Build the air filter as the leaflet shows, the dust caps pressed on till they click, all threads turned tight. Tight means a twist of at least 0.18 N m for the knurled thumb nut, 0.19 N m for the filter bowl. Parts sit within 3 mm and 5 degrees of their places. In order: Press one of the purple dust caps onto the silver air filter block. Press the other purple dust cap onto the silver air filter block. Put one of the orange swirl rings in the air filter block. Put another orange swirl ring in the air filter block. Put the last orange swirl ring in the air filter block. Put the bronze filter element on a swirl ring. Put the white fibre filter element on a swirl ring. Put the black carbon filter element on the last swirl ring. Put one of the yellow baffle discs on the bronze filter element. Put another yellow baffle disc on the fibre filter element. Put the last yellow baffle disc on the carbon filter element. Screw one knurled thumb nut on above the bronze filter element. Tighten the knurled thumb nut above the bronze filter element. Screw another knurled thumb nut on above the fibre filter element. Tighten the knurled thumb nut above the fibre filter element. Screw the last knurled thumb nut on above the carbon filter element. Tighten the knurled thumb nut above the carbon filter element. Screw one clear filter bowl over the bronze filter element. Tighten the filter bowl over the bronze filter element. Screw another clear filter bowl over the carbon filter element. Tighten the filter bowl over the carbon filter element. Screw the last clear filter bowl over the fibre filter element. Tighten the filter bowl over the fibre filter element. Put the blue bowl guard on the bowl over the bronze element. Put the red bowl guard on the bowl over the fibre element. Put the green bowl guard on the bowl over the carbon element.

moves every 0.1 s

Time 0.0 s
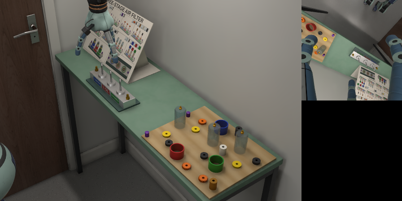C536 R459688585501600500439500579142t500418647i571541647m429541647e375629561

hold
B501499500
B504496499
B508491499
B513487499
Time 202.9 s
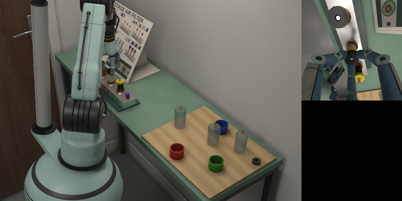C536 R456757662500600500596500471023t500481646i517509646m483509646e458645590

R500500500500556500500
R500500500500556500500
R500500500500556499500
R500500500500544499500
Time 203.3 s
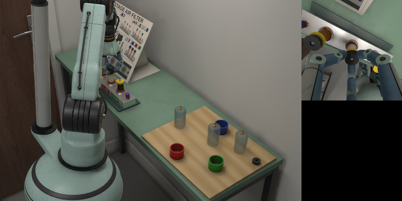C536 R456757662500600500543500410023t500481646i517510646m483510646e458645590

R500500500500522500500
Rt500509496i486494494m514493493
Rt500507496i488496495m512494494
hold
Rt500504498i494498497m506497497
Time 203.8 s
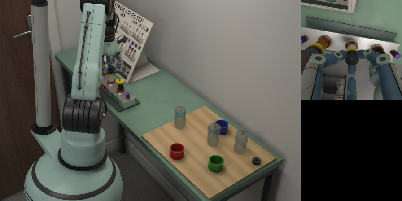C536 R456757662500600500524500403023t500480646i517510647m483510646e458645590

R500500500500499500500t500500501i499500500m500499500
R500500500500494500500t500498500i502501500m498501500
R500500500500485500500t500496500i503502500m497502500
R500500500500471500500
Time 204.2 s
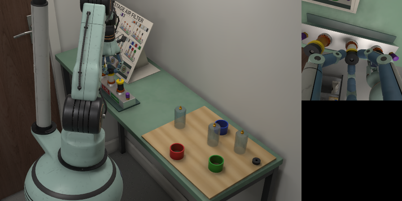C536 R456757662500600500535500406028t500478646i519511647m480511647e458645590

R500500500500455500500i502501500
R500500500500446501500i502501500m499501500
R500500500500443501500t500499500
R500500500500443501500
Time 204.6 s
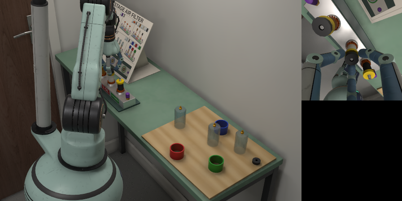C536 R456757662500600500584500446032t500476646i521512647m479512646e458645590

R500500500500443500500m499500500
R500500500500443500500t500499501
R500500500500444501500
R500500500500443501500
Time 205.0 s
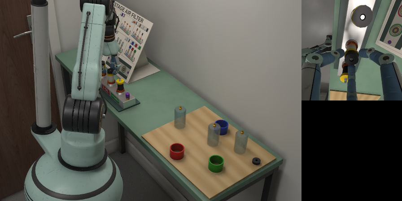C536 R456757662500600500592500538034t500474647i522512647m478512647e458645590

R500500500500443500500
R500500500500442500500
R500500500500442501500
R500500500500442501500
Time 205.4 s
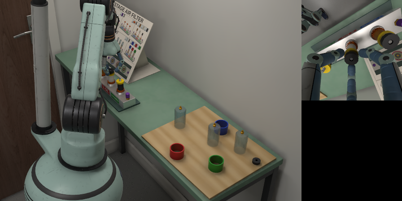C536 R456757662500600500531500595034t500474647i522512647m478512647e458645590

R500500500500443500500
R500500500500443500500
R500500500500444500500
R500500500500443500500
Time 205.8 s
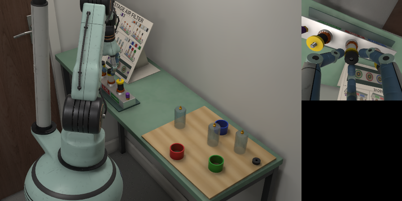C536 R456757662500600500449500586034t500474647i522512647m478512647e458645590

R500500500499443500500
R500500500499456500500
R500500500500478500500
hold
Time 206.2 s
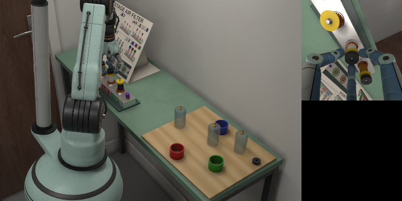C536 R456757662500600500408500540034t500474647i522512647m478512647e458645590

hold
Rt500506500i496497500m504498500
hold
Rt500506500i495497500m504498500
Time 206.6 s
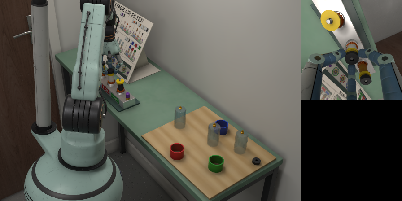C536 R456757662500600500408500540028t500478647i519511647m480511647e458645590

Rt500501500i495498500m504498500
Ri499500499m504498500
Rt500503499i497499499m501499500
Rt500511496i490494495m509495496
Rt500516493i483490491m515492491
R500500500500504500500i483490491
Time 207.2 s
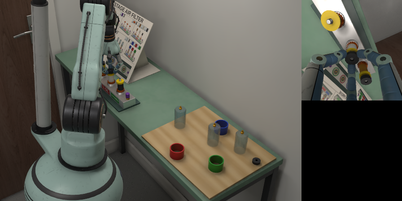C536 R456757662500600500408500540023t500480647i518510647m483510646e458645590

R499500501500523500500
R499500500500543500500t500513494
R499500500500552500500t500514493i482490490m514491492
R499500501500554500500t500516492i480489489m517490490
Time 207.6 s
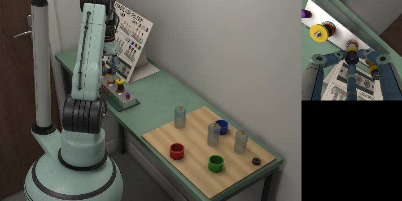C536 R456757662500600500441500581023t500480647i517509647m483509646e458645591

R499500501500555499500t500518492i479488488m519489489
R500499501500555499500t500519491i478488487m520489488
R500499501501554500500
R500500501501554500500
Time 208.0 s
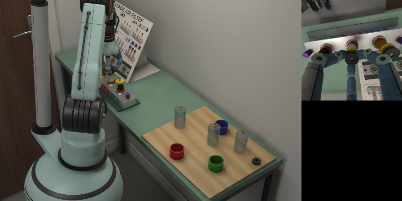C536 R456757662500600500518500598023t500480647i517509646m483509646e458645591

R500500501500555499500
R500499501500554499500
R500499501500554499500
R500499501500554500500
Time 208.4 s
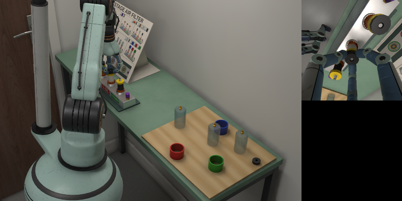C536 R456757662500600500584500554022t500481647i518507646m485511646e458645591

R500499501501554500500i476492487m518485488
R500499501501555499500
R500499501500553499500i475496488m516482488
R501499501500554499500i474497488m516480488
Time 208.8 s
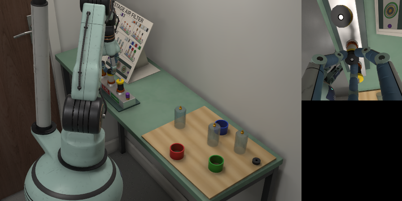C536 R456757662500600500597500477022t500482646i519504646m487515646e458645591

R501499500500555499500i474499488m515478488
R501499500500552500500i473501488m513476488
R500499499500532500500
Ri471505488m510471487
